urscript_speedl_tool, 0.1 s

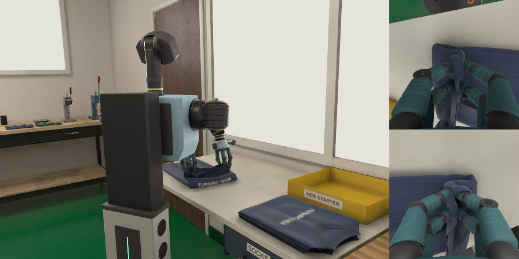R 149 456 1577, 15 95 -28, 43 -32 -85, 0, tips 19 -9 131, 19 7 132, -19 7 132, -19 -9 132. L -37 455 1494, 16 94 -30, -43 34 84, 1, tips 19 16 129, 19 -1 130, -19 -5 131, -19 11 130. Base. Camera 532, -1 16 99, 100 3 0

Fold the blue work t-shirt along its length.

speedl(in_tool([-0.005, -0.008, -0.006, -0.03, 0.00, 0.00]), a=5) # right
rq_move(255) # right
set_thumb([0.000, 0.000, 0.000]) # right
set_index([0.000, 0.000, 0.000]) # right
set_middle([0.000, 0.000, 0.000]) # right
set_ring([0.000, 0.000, 0.000]) # right
speedl(in_tool([0.006, 0.005, -0.002, 0.00, 0.00, 0.00]), a=5) # left
rq_move(255) # left
set_thumb([0.000, 0.000, 0.000]) # left
set_index([0.000, 0.000, 0.000]) # left
set_middle([0.000, 0.000, 0.000]) # left
set_ring([0.000, 0.000, 0.000]) # left
set_base([0.166, 0.207, 0.00])
